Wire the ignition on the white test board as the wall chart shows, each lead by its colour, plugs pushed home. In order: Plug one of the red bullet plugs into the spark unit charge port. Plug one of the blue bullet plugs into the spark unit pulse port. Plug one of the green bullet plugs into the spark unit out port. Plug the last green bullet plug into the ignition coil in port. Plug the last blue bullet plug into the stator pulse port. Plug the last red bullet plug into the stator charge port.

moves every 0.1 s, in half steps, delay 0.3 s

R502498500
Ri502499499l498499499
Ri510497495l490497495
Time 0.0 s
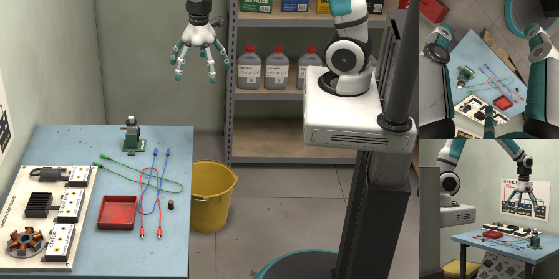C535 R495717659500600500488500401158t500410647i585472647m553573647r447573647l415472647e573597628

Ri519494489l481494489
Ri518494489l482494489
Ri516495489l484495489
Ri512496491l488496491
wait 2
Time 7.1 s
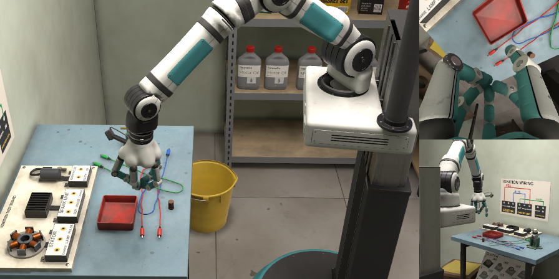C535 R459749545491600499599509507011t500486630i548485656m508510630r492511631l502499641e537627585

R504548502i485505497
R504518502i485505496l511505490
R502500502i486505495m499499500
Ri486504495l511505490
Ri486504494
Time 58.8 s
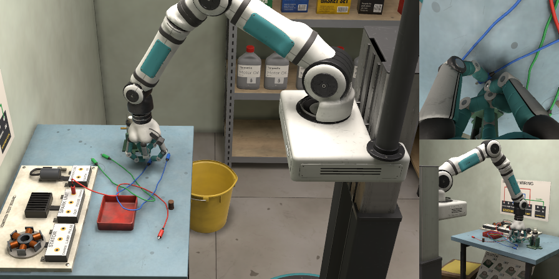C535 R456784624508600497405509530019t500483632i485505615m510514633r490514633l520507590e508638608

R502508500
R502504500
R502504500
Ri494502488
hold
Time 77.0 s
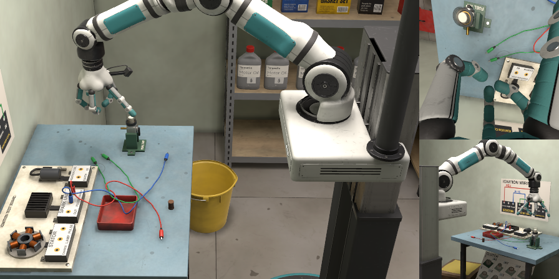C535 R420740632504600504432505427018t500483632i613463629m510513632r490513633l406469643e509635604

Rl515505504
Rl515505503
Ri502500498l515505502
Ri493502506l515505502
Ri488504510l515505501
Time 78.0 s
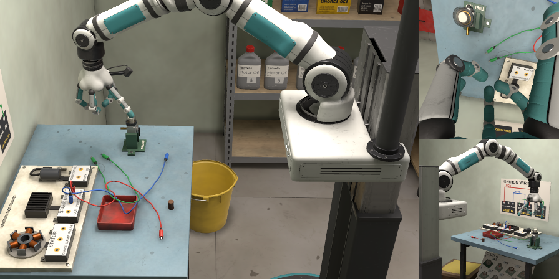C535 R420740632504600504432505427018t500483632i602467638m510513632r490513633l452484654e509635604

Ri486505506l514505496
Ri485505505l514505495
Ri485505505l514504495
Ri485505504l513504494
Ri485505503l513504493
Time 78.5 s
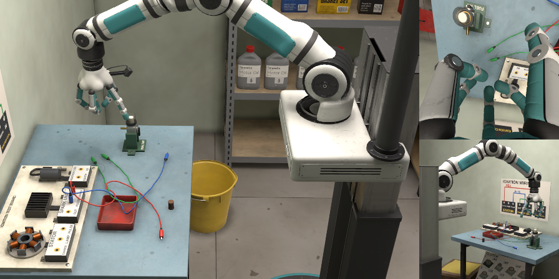C535 R420740632504600504432505427017t500483633i582474649m510513632r490513633l474492650e509635604

R502504500i485505502l513504493
R502526500i485505501l512504492
R504552502i485505500l512504492
R504580502i485505500l511504491
R502596502i485505499l511503490
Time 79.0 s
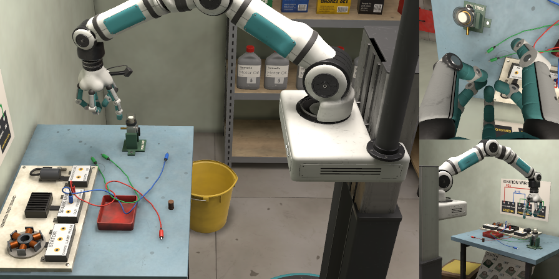C535 R420741632503600504432505427018t500483632i562480654m510513632r490513633l491497642e508635604

R502588500i485505498l510503490
R504566500i485505497l510503490
R504534500i485505497l509504489
Ri486504496l508504489
Ri486504495l507504489
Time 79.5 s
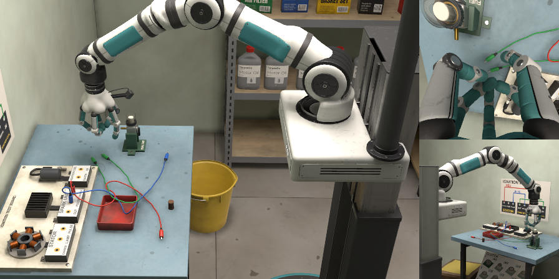C535 R420764632504600504432505427018t500483632i537488653m510515633r490513633l509502628e502648606

Ri486504494l505502490
R504502500i487504494l504501492
R506516496i487504493l502500494
R510534494i488504492l501500494
R510550492i488504492l500500495
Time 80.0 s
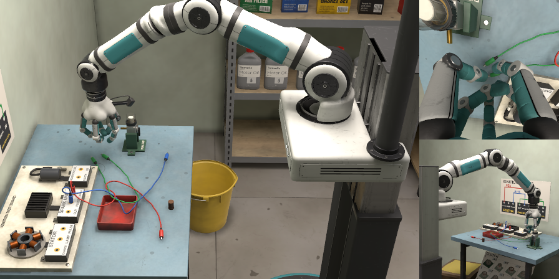C535 R420766632503600504432505427018t500483632i516494646m510514633r490513633l520507612e502648606

R510556492500498500500i489504491l500500495
R508554494i489504491l500500495
R506546496i490504490l500500495
R506536498i490503490l500500495
R504526500i491503489l500500495
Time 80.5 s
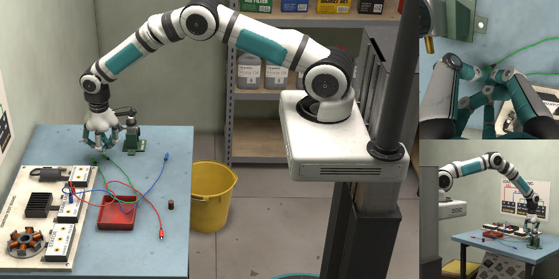C535 R422778631504600504433505426018t500483632i499500634m510514632r490513633l521507604e499655606

R502518500i491504489l499500495
R502514500i492504489l499500495
R506514500i492504489
R506514500i493504488
hold
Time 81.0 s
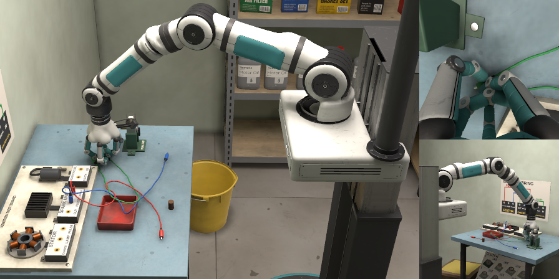C535 R422786630503600504433505426018t500483632i487503622m510514632r491514632l520507595e498660607

Ri494503490
Ri494503490
hold
Ri495503490
Ri495503490
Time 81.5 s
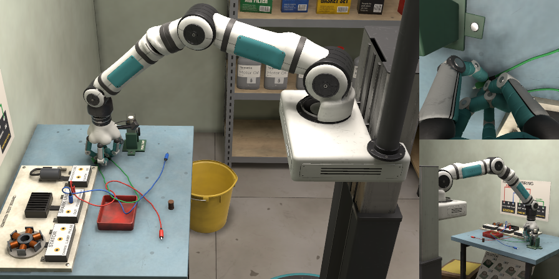C535 R422787631502600504433504426015t500483632i484504617m510514632r492510630l520508591e498660607

hold
Rt500507505i494502489m496495500r504495500
Rt500508505
Rt500516492m496495500r504495500
Rt500511500m496494499r505494498
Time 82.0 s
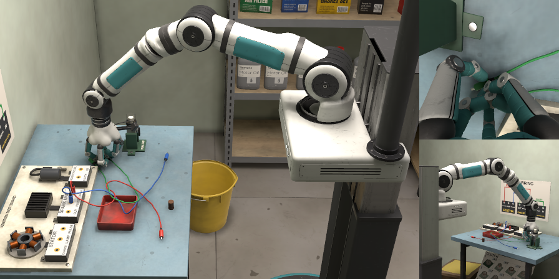C535 R422788630503600504433505426016t500483632i485505616m510513631r491512631l520508590e498661607

Rt500517491m494491491r506491491
Rt500518487
Rt500519487
Rt500518487m495491492r505489491
Rt500518487
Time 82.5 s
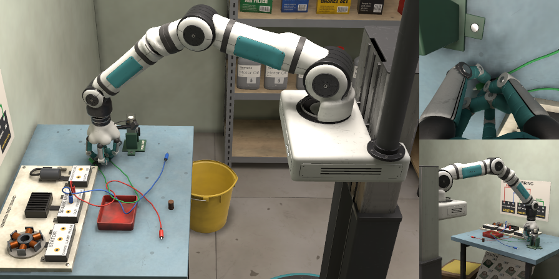C535 R422787631503600504433505426008t500491636i484505615m507511633r493512635l520508590e498661607

Rm496490492r504488492
Rt500518487
hold
hold
R502500496
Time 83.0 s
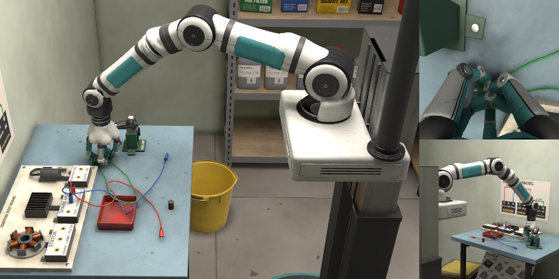C535 R422787631504600504433505426008t500493635i484505615m506512633r493514634l520508590e498661607

R504492496
R504484498
R502476500
R504472500
R504472500
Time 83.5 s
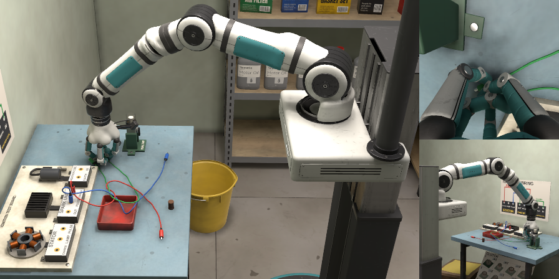C535 R422787630504600504433505426009t500495636i484505615m506514633r493515635l520508590e498660607

R502482500
hold
hold
hold
R504470500
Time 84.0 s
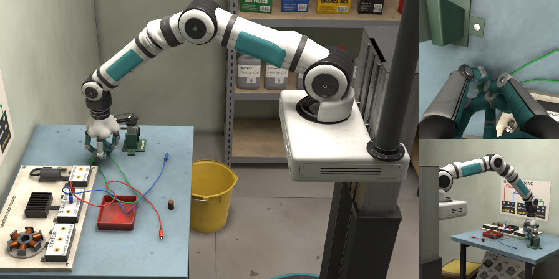C535 R422781630504600504433505426009t500494637i484505615m507514634r493515635l520508590e499655606

R504440500500502502500
R504418500498514508500
R504408500496528516500
R504412496496540524500
R504426490494548528500
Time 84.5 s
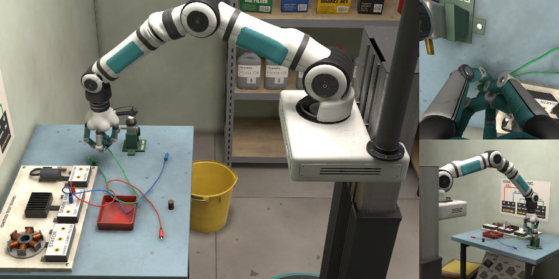C535 R422772630502600504431504428009t500495637i484505615m507514634r493515635l520508590e501650606

R502438484490550530500
R498444478488550530500
R498454470486550530500
R496462462484550530500
R494470454484550528500
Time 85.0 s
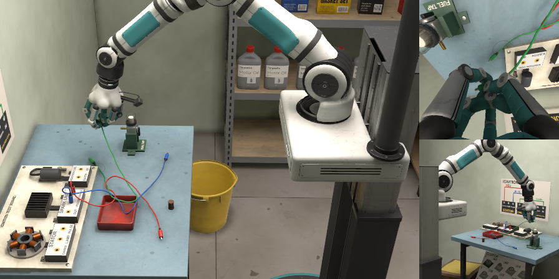C535 R421749627475597502408477467009t500495636i484505615m507514634r493516635l520508590e515625603

R494480450482550528500
R494488448480548528500
R492494448478548528500
R492500446476548528500
R492504446476548528500
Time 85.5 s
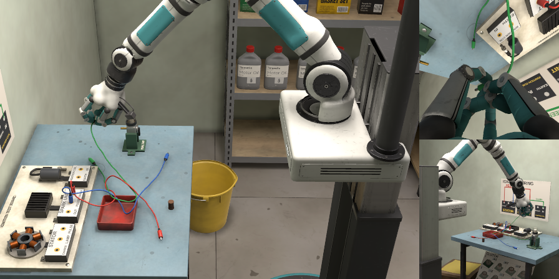C535 R418742614451587505415451518009t500495637i484505615m507514634r493515635l520508590e522616596

R492508448476546528500
R492510448476546530500
R492508446474546532500
R492508444474544532500
R490508442474540534500
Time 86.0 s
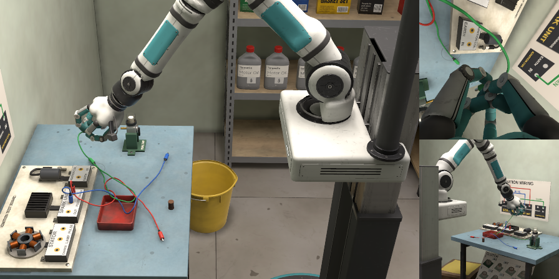C535 R414743599433573514449441563009t500495637i484505615m507514634r493516635l520508590e520617587

R490510438472538536500
R490510436472538538500
R490512434472536540500
R488516430472532544500
R486522428472530546500
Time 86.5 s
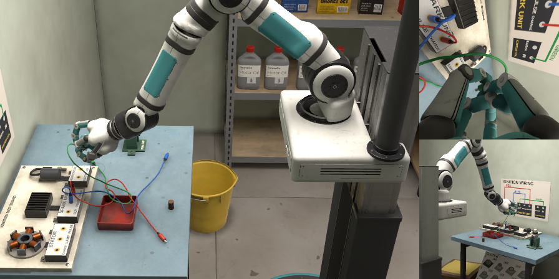C535 R411745585421556526493450587009t500496636i484505615m507514634r493516635l520508590e516622577

R484536422474526544500
R484552420476520540500
R488568436486510526500
R494576458
R498566480498500502500
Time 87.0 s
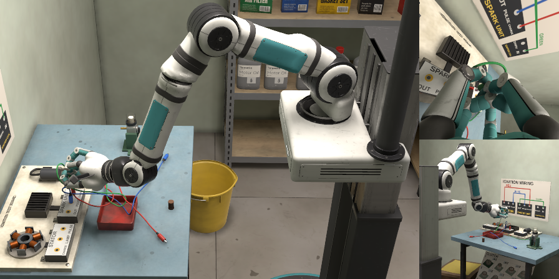C535 R405753562412527540537484592009t500495636i484505615m507514634r493515635l520508590e505646554

R500548494
R502524500
hold
R502500502
hold
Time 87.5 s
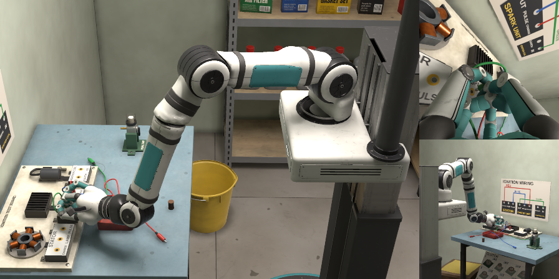C535 R404769556412524541539487591009t500495637i484505615m507514634r493516635l520508590e502662549

hold
hold
hold
hold
hold
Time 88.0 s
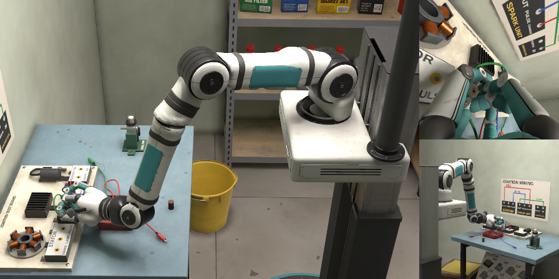C535 R403769555412524540538487591009t500496637i484505615m507514634r493516635l520508590e502662549

R504498502
R504500500
R502502502
R502504506
R500504508
R500502506
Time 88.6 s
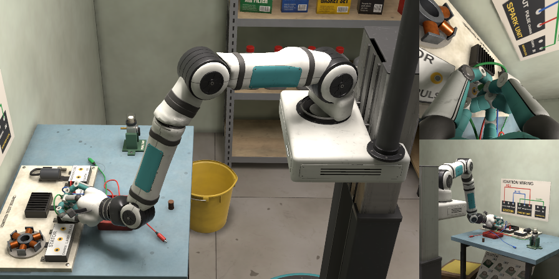C535 R404769555412524540538487591009t500495637i484505615m507514634r493515635l520508590e502662549

R502502504
R502504504
R506506502
R510506502
R512508502
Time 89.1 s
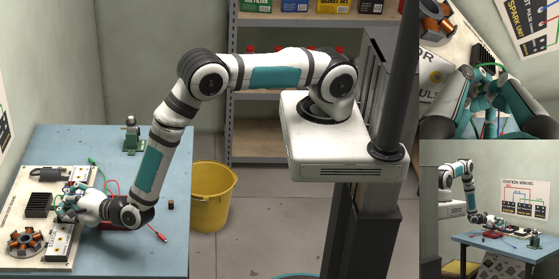C535 R403770556412524540538487591009t500495637i484505615m507514634r493516635l520508590e501663549

R516508502
R518510500
R518510500
R514510502
hold
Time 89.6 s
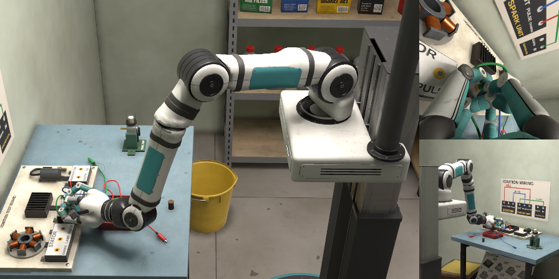C535 R405771556412524540538488591009t500495637i484505615m507514634r493515636l520508590e501663548

R510508504
hold
hold
R508510506
R508512508
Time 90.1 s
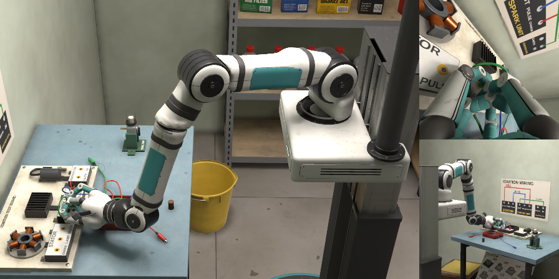C535 R406771555412523540538488591009t500494637i484505615m507514633r493515636l520508590e502663548

R508516506
R510520506
R510524506
R508522506
R510522506
